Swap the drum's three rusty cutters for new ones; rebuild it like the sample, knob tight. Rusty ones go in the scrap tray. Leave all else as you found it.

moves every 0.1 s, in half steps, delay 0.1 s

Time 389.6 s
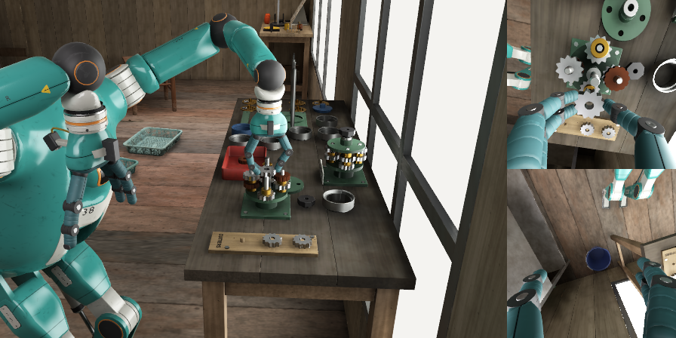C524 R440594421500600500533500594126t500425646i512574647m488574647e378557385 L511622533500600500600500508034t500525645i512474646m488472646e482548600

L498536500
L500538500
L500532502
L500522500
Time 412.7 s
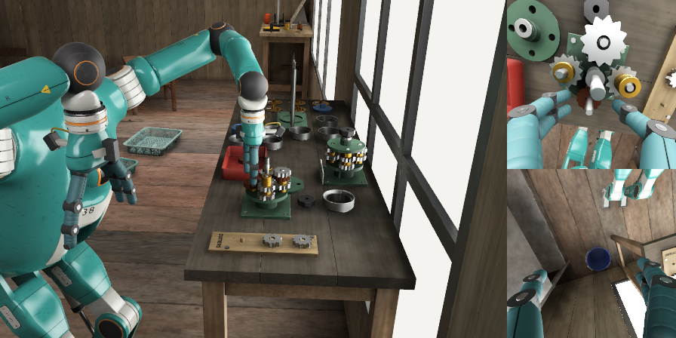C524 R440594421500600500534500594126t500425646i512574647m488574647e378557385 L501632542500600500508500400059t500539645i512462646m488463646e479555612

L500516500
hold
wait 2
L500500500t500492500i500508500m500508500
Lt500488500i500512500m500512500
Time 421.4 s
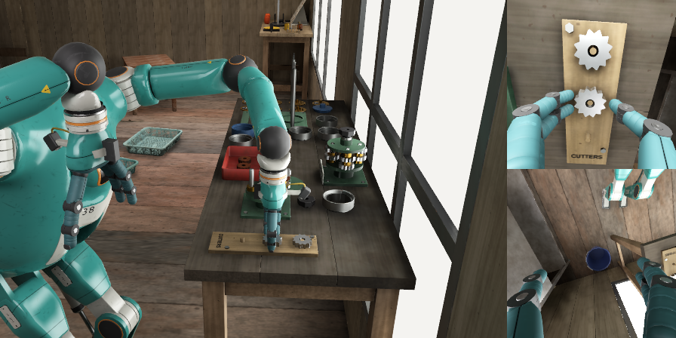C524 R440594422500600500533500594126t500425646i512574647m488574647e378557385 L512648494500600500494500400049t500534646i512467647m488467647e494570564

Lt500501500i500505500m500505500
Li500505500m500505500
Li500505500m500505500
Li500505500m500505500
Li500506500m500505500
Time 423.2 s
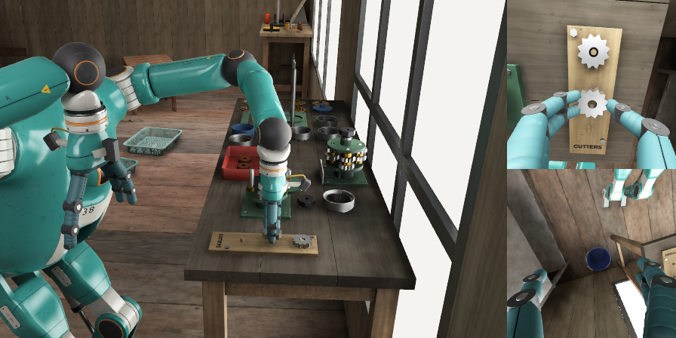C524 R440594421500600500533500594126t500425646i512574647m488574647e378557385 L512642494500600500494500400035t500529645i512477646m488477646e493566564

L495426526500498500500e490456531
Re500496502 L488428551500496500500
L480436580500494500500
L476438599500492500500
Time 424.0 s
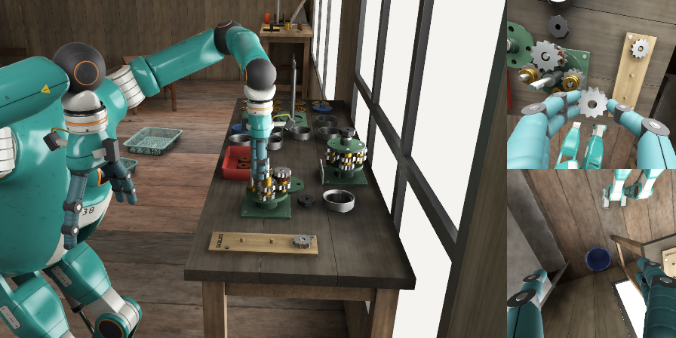C524 R440594422500600500533500594126t500425646i512574647m488574647e378557385 L505618526501600499503499400035t500529645i512477646m488477646e485552595

L480502584502494502500
L485508558502496500500
L493510527
L499508506
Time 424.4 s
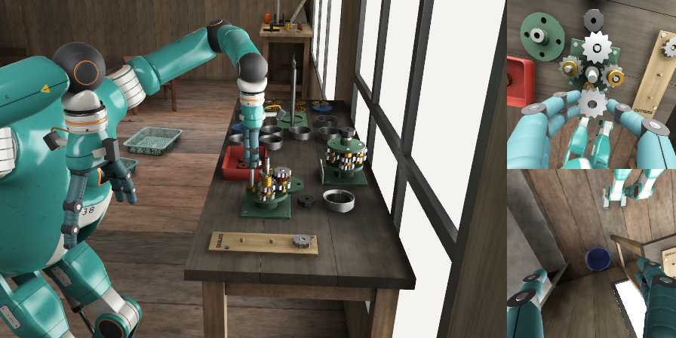C524 R440594422500600500534500594126t500425646i512574647m488574647e378557385 L501619542501600500508500400035t500529645i512477646m488477646e478554612

hold
hold
hold
L499506504
L498512508500498502500
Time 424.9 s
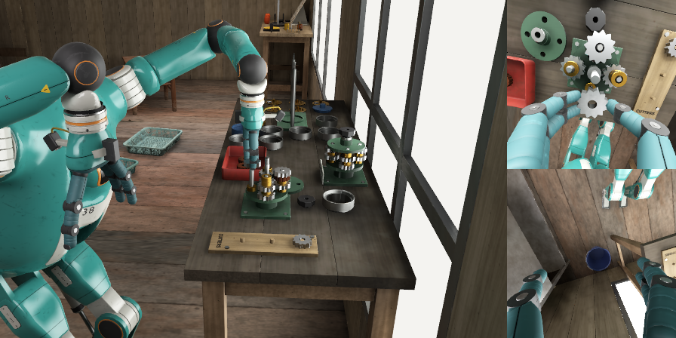C524 R440594422500600500533500594126t500425646i512574647m488574647e378557385 L501620542500600500508500400035t500529645i512477646m488477646e478554613

L497520506e497500506
L498528502
L500534500
L500536500
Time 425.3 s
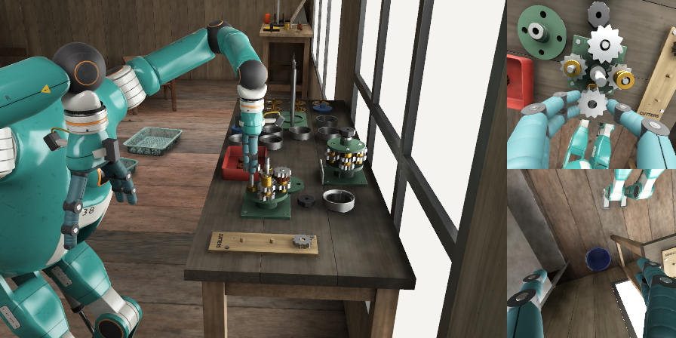C524 R440594422500600500533500594126t500425646i512574647m488574647e378557385 L500624543500600500509500400035t500529645i512477646m488477646e478555614

L500534500
L500532500
L500526500
L500520500
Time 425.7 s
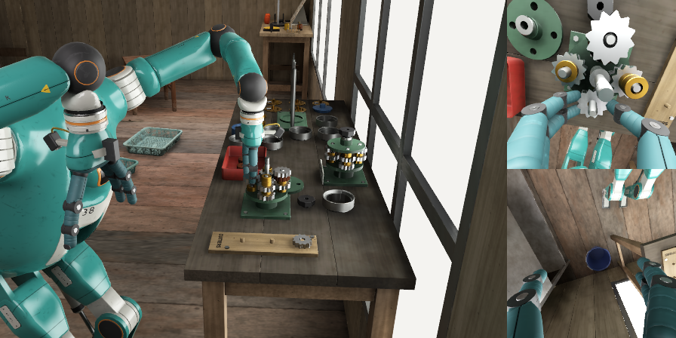C524 R440594422500600500533500594126t500425646i512574647m488574647e378557385 L500632543499600500509500400035t500529645i512477646m488477646e479557613

L500510500
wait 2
Lt500486497i500512497m500512497
Lt500495499i500504499m500504499
Lt500501500i500499500m500499500
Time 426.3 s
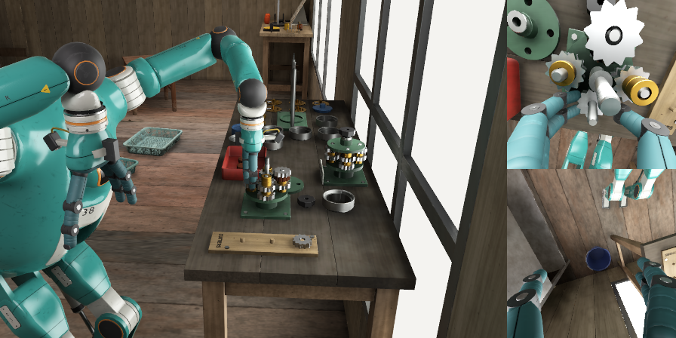C524 R440594422500600500533500594126t500425646i512574647m488574647e378557385 L501635543500600500509500400035t500529645i512477646m488477646e480558613

Lt500502500i500498500m500498500
Lt500503500i500497500m500497500
L500494500t500503500i500496500m500496500
L500478500t500505500i500492500m500492500
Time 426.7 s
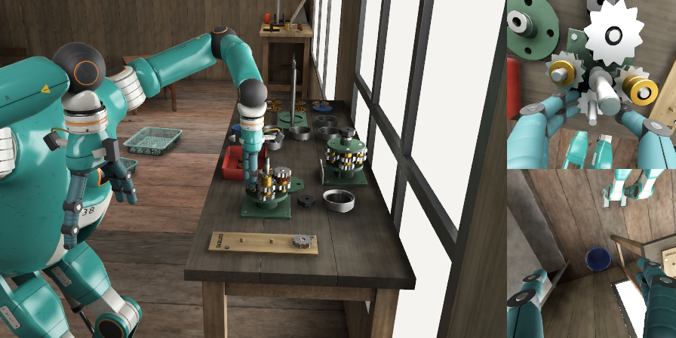C524 R440594422500600500533500594126t500425646i512574647m488574647e378557385 L501635543500600500509500400040t500532645i512475647m488475646e480558613

L500458500t500502500
L500440500
L500434500500496500500t500499500e487474504
L505442495500478500500
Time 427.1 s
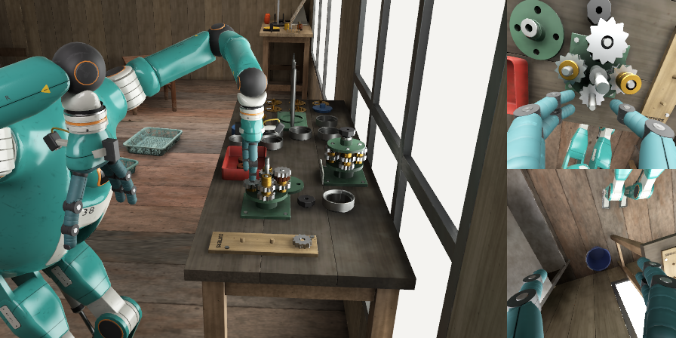C524 R440594422500600500533500594126t500425646i512574647m488574647e378557385 L500626543500600500508500400051t500535645i512467647m488468647e478556614

L510456490500456500500
L518472483500428500500
L523484478500406500500
L523496476500398500500e512486468
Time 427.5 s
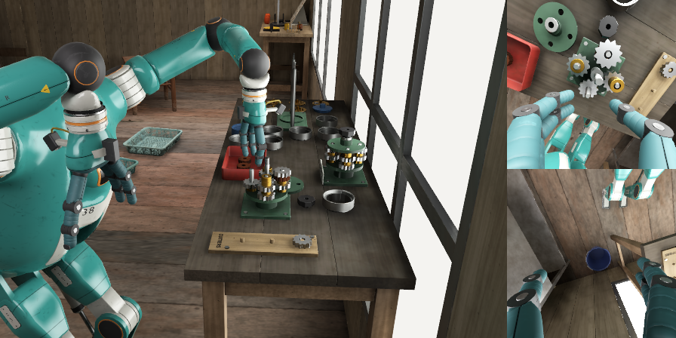C524 R440594422500600500534500594126t500425646i512574647m488574647e378557385 L503616541500600500540500408051t500535645i512467647m488467646e478552612

L523504476500398500500e510484469
L523512476500398500500e512492472
L523520476500400500500e512494470
L520524481500418500500e511498474
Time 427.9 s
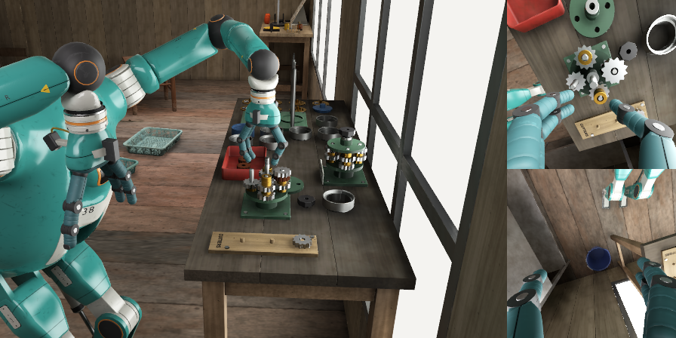C524 R440594421500600500534500594126t500425646i512574647m488574647e378557385 L508617536500600500593500463051t500535645i512467647m488467646e480550605

L513524486500442500500
L505526493500468500500
L500528498
L500526500
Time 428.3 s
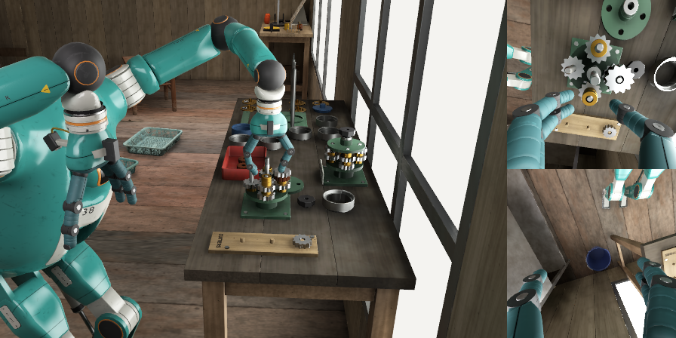C524 R440594421500600500533500594126t500425646i512574647m488574647e378557385 L511622532500600500600500508051t500535645i512467647m488467646e483550600

L500520500
L500510500
hold
hold
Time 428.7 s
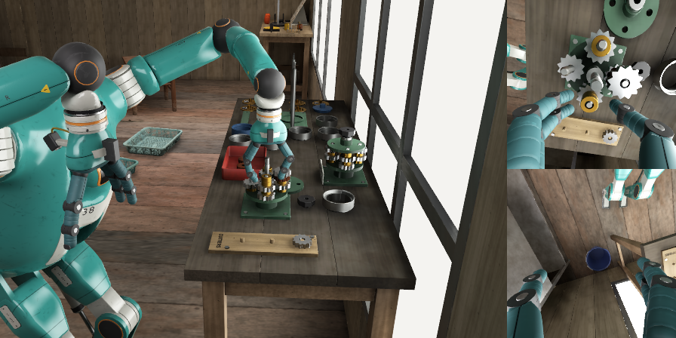C524 R440594422500600500533500594126t500425646i512574647m488574647e378557385 L511626532500600500600500508051t500535645i512467647m488467646e483552600

Lt500496500i500504500m500504500
L502502500t500488500i500512500m500512500
Li500512500m500512500
Lt500488500i500512500m500512500
Lt500494500i500504500m500504500
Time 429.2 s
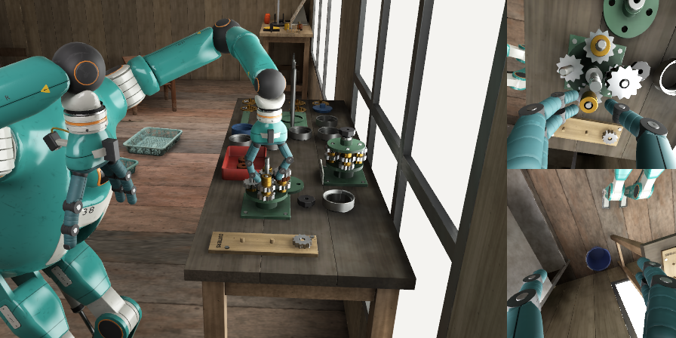C524 R440594422500600500533500594126t500425646i512574647m488574647e378557385 L511626532500600500600500508033t500526645i512476647m488476647e484552600

Lt500496499i500503499m500503499
Lt500493498i500506498m500506498
Lt500490496i500509497m500509497
hold
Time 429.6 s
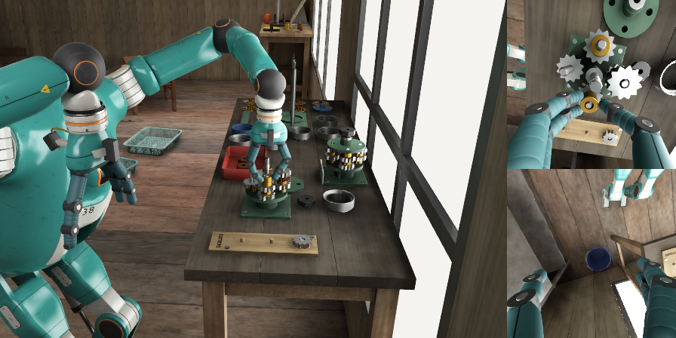C524 R440594421500600500534500594126t500425646i512574647m488574647e378557385 L511626532500600500600500508020t500518644i512481646m488481646e483552600

Lt500492497i500508498m500508498
L500498500m500508498
L500490500
L500482500
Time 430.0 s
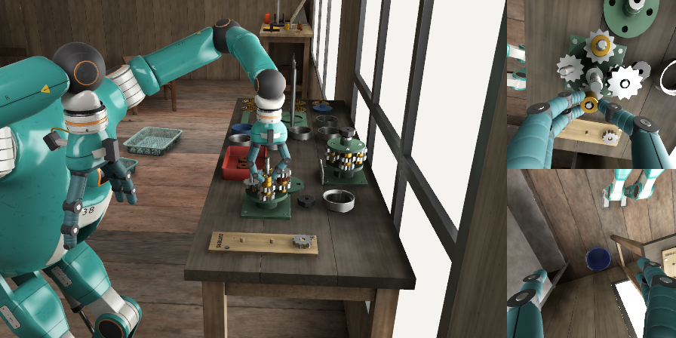C524 R440594421500600500533500594126t500425646i512574647m488574647e378557385 L511626532500600500600500508016t500516644i512483646m488483646e483552600

L500476500
L500474502500504498500
L497476506500522498500
L490480510500546500500
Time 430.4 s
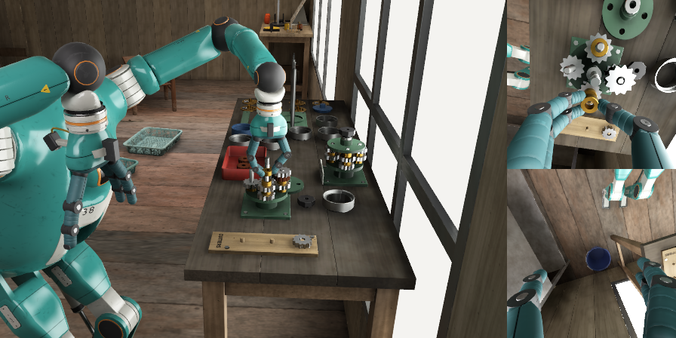C524 R440594421500600500533500594126t500425646i512574647m488574647e378557385 L511622533500600500600500507015t500516644i512484646m488483646e483550601

L485486515500572500500
L480490520500592500500e489502524
L477494522500602500500e487500526
L478496520500604500500
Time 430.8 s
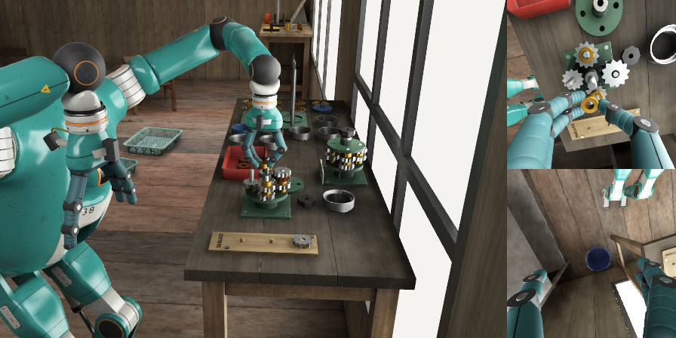C524 R440594422500600500533500594126t500425646i512574647m488574647e378557385 L508618536501600500591499458015t500516644i512484646m488483646e481551605

L478500520502604500500
L477504522502600500500
L482506519500582500500
L487506512500558500500
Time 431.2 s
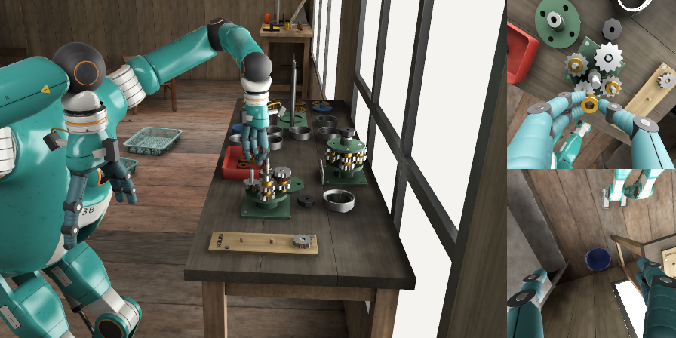C524 R440594421500600500533500594126t500425646i512574647m488574647e378557385 L503618541500600500535500406015t500516644i512484646m488483646e478553611

L493508505500530500500
L498508502500510500500
hold
hold
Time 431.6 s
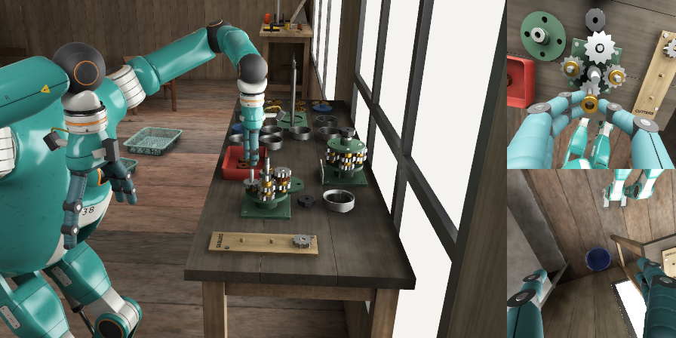C524 R440594421500600500534500594126t500425646i512574647m488574647e378557385 L501620542501600500508499400015t500516644i512484646m488483646e478554613

hold
L498506500e498494498
L498512500502500502500
L498520500
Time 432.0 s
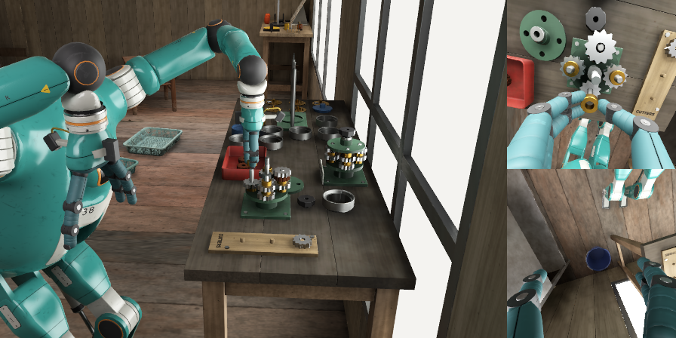C524 R440594422500600500533500594126t500425646i512574647m488574647e378557385 L501621542500600500508500400015t500516644i512484646m488483646e478554613

L500530500
L500538500
L500540500
L498532500
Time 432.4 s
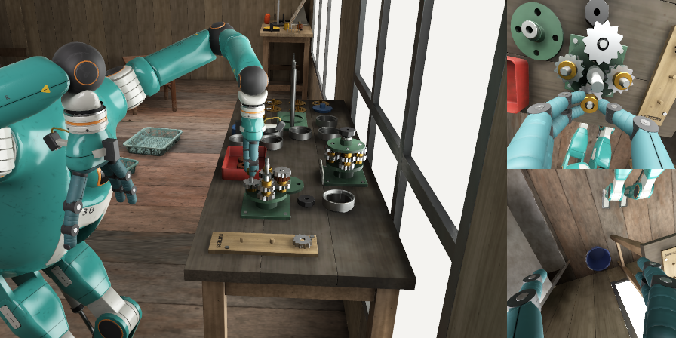C524 R440594422500600500533500594126t500425646i512574647m488574647e378557385 L501628542499600500508500400015t500516644i512484646m488483646e479555612

L500520500
L500510500
hold
hold
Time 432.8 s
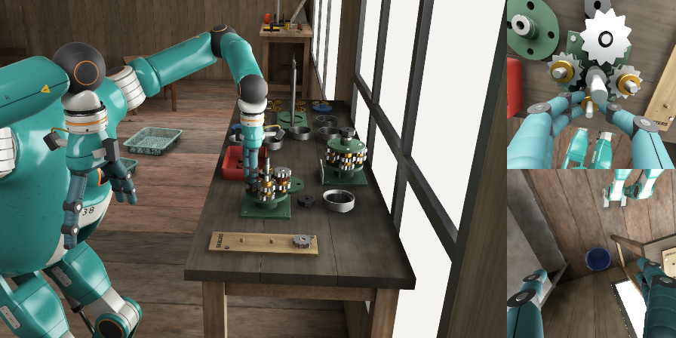C524 R440594422500600500533500594126t500425646i512574647m488574647e378557385 L501632542499600500508500400015t500516644i512484646m488483646e480557612

hold
Lt500496499i500504499m500504499
L500498500t500499500i500501500m500501500
Lt500501500i500498500m500498500
Lt500503500i500497500m500497500
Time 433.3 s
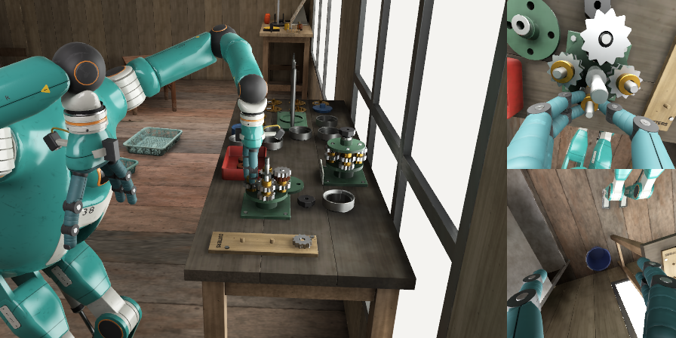C524 R440594422500600500533500594126t500425646i512574647m488574647e378557385 L501632542499600500508500400017t500517644i512483646m488483646e480557612

Lt500504500i500496500m500496500
L500496500t500509500i500491500m500492500
L500480500t500517501i500484500m500484500
L500462500t500516501i500484500m500484500
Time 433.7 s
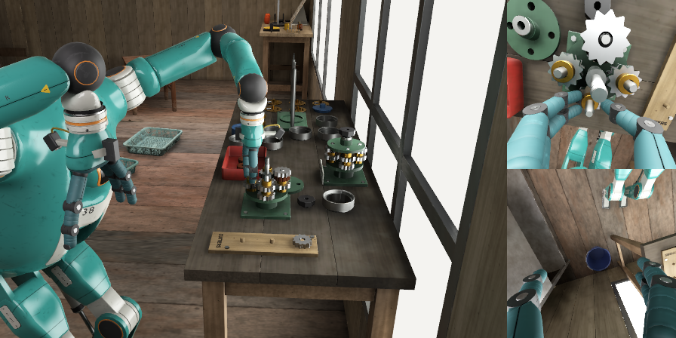C524 R440594422500600500533500594126t500425646i512574647m488574647e378557385 L501631542499600500508500400030t500524645i512476646m488477646e480557612

L500452500t500512501
L504452499i500494500
L518464500500508500500
L539476497500516500500e505490485
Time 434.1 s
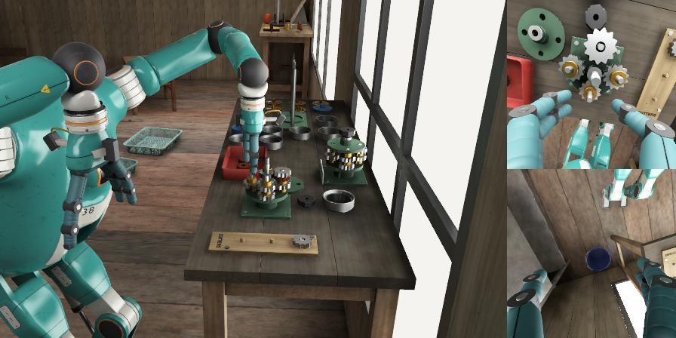C524 R440594422500600500533500594126t500425646i512574647m488574647e378557385 L502621542500600500507500400058t500538646i512463646m488463646e478555613

L564490494500526500500e513496476
L580500495500532500500
L572512498500530500500
L551516498500522498500
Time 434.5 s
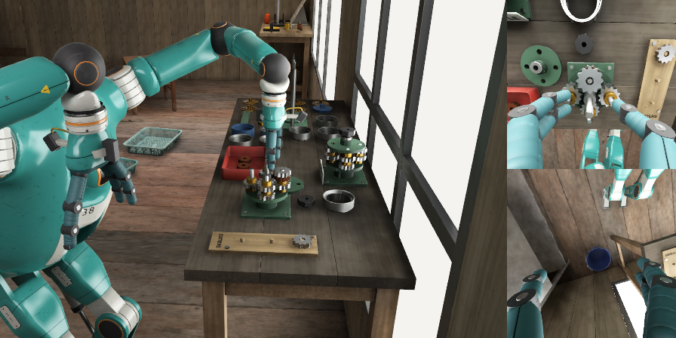C524 R440594421500600500533500594126t500425646i512574647m488574647e378557385 L516619541499600500487500401059t500539646i512462646m488463646e481554608

L527520499500512498500
L508522500
L500522500
L498520500
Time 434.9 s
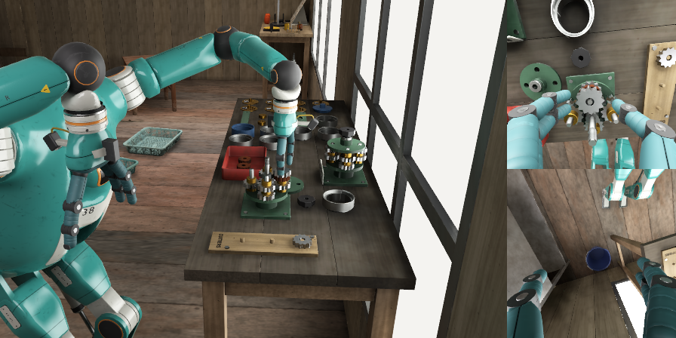C524 R440594422500600500533500594126t500425646i512574647m488574647e378557385 L521624541500600500479500402059t500539646i512462646m488463646e483557605

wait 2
L500500500
hold
Lt500496500i500504500m500504500
L500502500500498500500t500488500i500512500m500512500
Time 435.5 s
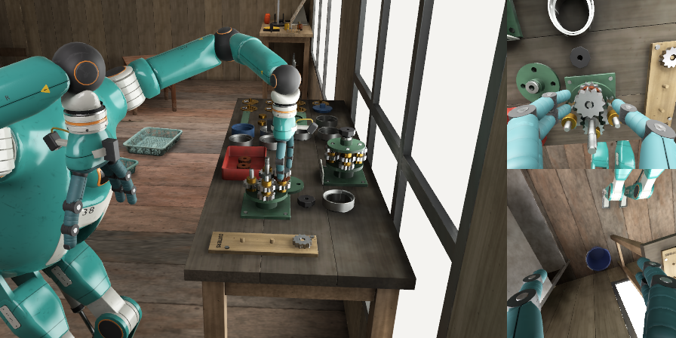C524 R440594422500600500533500594126t500425646i512574647m488574647e378557385 L521626541500600500480500402059t500539646i512462646m488463646e484558605

Lt500488500i500512500
Lt500489500i500512500m500512500
Lt500497499i500502500m500502500
Lt500492497i500504498m500506498
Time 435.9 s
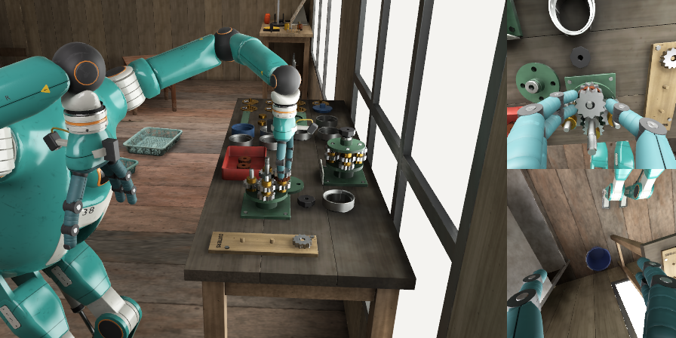C524 R440594422500600500533500594126t500425646i512574647m488574647e378557385 L521626541500600500480500402037t500527646i512473647m488472647e484558605

Lt500485494i500510496m500511496
Lt500483494i500511496m500513496
L502498500t500482494i500514497m500517496
L500486500t500488496i500509498m500512497
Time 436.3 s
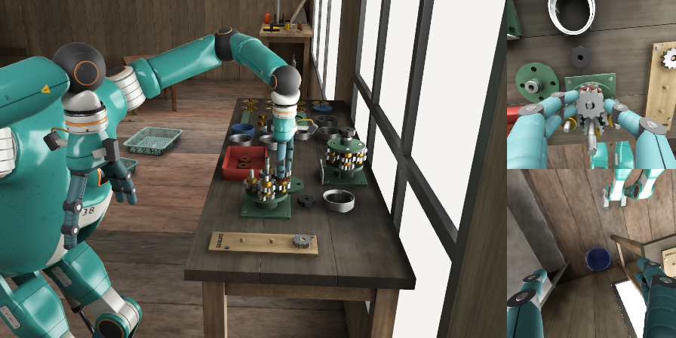C524 R440594421500600500533500594126t500425646i512574647m488574647e378557385 L521626541500600500480500402035t500525645i512474646m488473646e484558605

L500470498
L500442498t500488497
L498422500500498500500t500487496i500510498m500512497e488468500
L481430502500492500500t500485495i500511497m500514496
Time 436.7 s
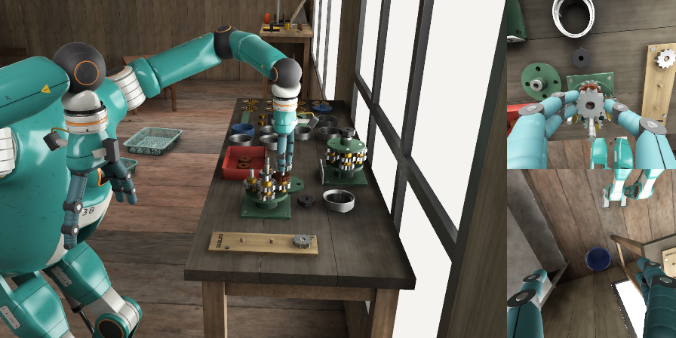C524 R440594422500600500534500594126t500425646i512574647m488574647e378557385 L521619541500600500480500402035t500526645i512475646m488473646e483556605

L461454503500484500500t500482494i500512497m500515496
L436478504500474500500i500513497m500516496
L422496505500468500500
L430516505500472500500t500482494i500513496
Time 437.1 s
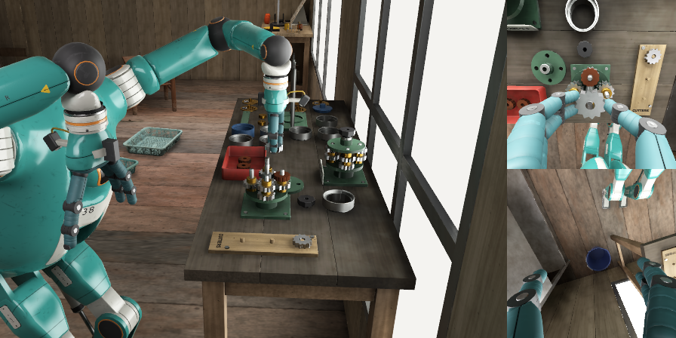C524 R440594421500600500533500594126t500425646i512574647m488574647e378557385 L513609541500600500492500400034t500525645i512475646m488473646e479551609

L449532502500480502500
L473544501500490502500
L494548501
L500536500e503502496
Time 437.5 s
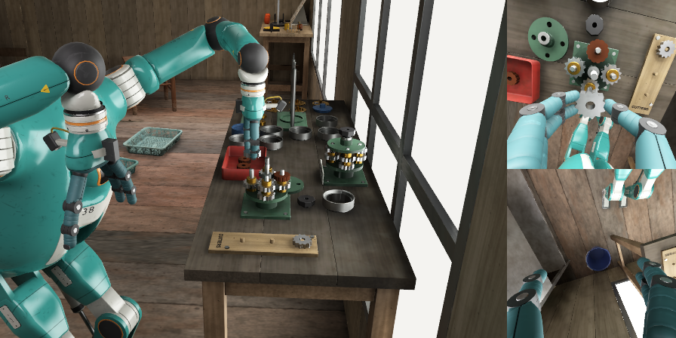C524 R440594422500600500533500594126t500425646i512574647m488574647e378557385 L501615542500600500508500400034t500526645i512475646m488473646e477552613

L500518500e501498496
hold
L500500500
hold
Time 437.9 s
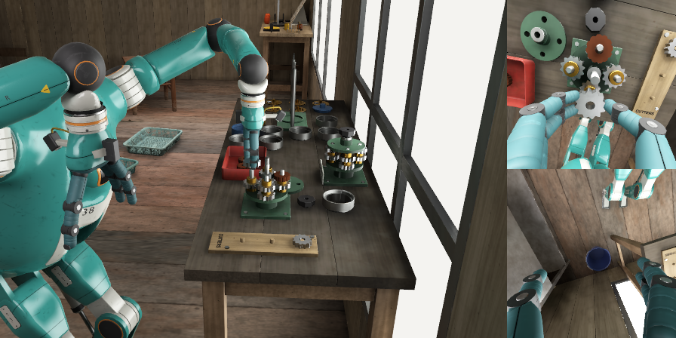C524 R440594422500600500533500594126t500425646i512574647m488574647e378557385 L501620542500600500508500400034t500526645i512475646m488473646e478553613

hold
L500506502
L500512502
L500522502
L500526502
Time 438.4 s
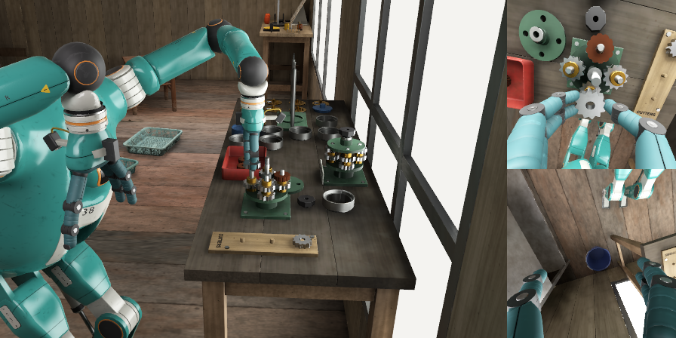C524 R440594422500600500533500594126t500425646i512574647m488574647e378557385 L501622542500600500508500400034t500526645i512475646m488473646e478553613

L500524500
L500520500
L500518500
L500516500
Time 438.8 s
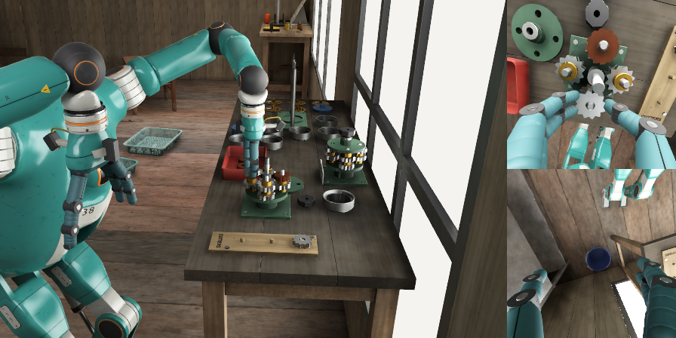C524 R440594422500600500533500594126t500425646i512574647m488574647e378557385 L501627543500600500508500400034t500526645i512475646m488473646e478555613

hold
L500502500
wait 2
Lt500491497i500507498m500508498
L500500500500498500500t500499500i500501500m500501500
Lt500501500i500499500m500499500
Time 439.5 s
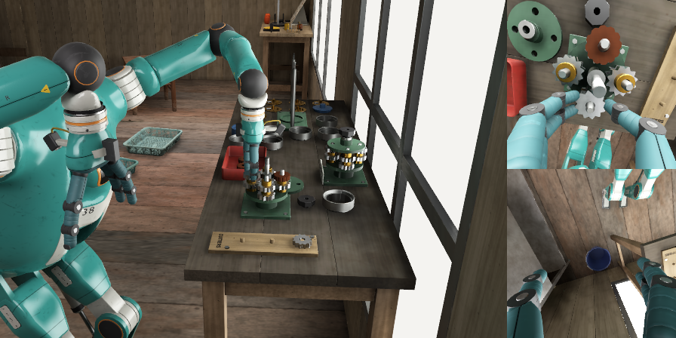C524 R440594422500600500533500594126t500425646i512574647m488574647e378557385 L501629543500600500508500400034t500526645i512475646m488473646e479556613

L500498500t500502500i500497500m500497500
Lt500503500i500496500m500496500
L500496500t500508500i500492500m500492500
L500486500t500510500i500490500m500492500
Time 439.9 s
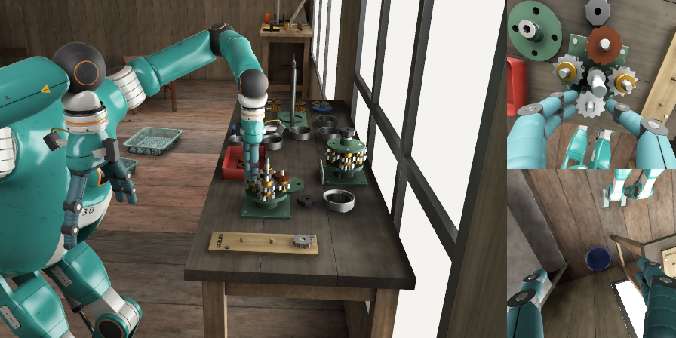C524 R440594422500600500533500594126t500425646i512574647m488574647e378557385 L501629542500600500509500400040t500529645i512472646m488470647e479556613

L500474500
L500468500
L502466498500502500500t500502500
L519470498500508500500
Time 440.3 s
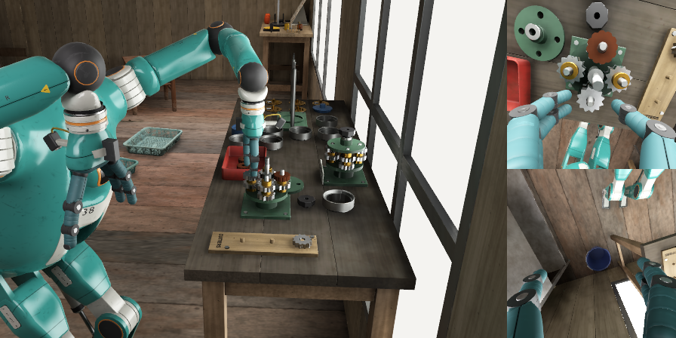C524 R440594422500600500533500594126t500425646i512574647m488574647e378557385 L501624543500600500509500400058t500538645i512463646m488463647e478555613

L539478497502516500500
L564488496502526500500e515498474
L579498493500532500500e521504467
L570510495500528500500e520510471
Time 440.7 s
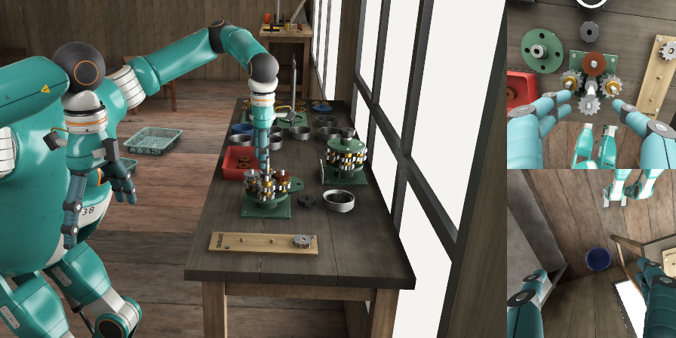C524 R440594422500600500534500594126t500425646i512574647m488574647e378557385 L509619542500600500497500400059t500539645i512463646m488463647e480554610

L551520498500522500500e516514479
L527532499500512498500e511512488
L506542499
L498538500
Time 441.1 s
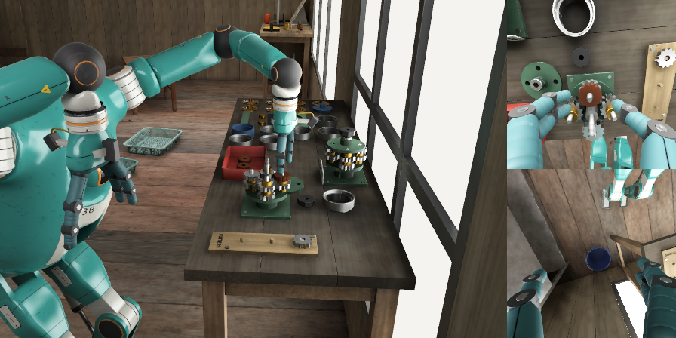C524 R440594422500600500533500594126t500425646i512574647m488574647e378557385 L521623541500600500480500402059t500539645i512463646m488463647e483556605

L500528500
L500514500
hold
hold
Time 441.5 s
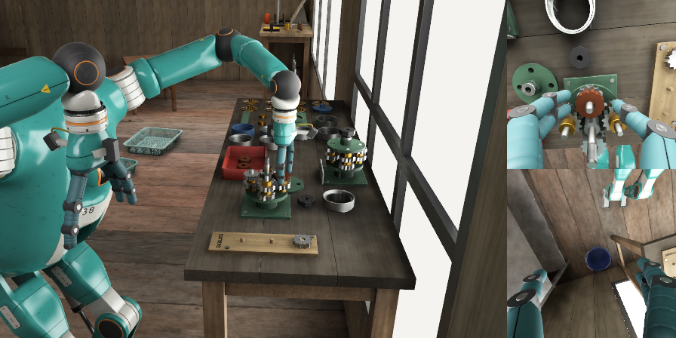C524 R440594422500600500533500594126t500425646i512574647m488574647e378557385 L521629541500600500480500402059t500539645i512463646m488463647e484559605

L500500500
Lt500496500i500504500m500504500
L500502500t500488500i500512500m500512500
Lt500488500m500512500
L498502500498500502500t500488500i500512500m500512500
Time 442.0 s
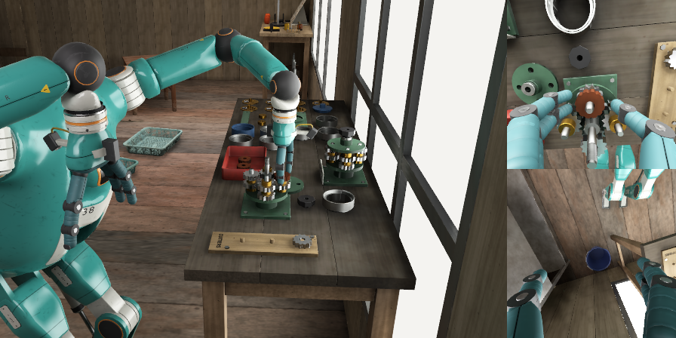C524 R440594422500600500533500594126t500425646i512574647m488574647e378557385 L521629541500600500480500402051t500535645i512466646m488466647e484559605

Lt500497500i500502500m500502500
L500500500500500500500t500493498i500505499m500506498
Lt500486495i500511497m500511496
L500498498t500482493i500514495m500514495
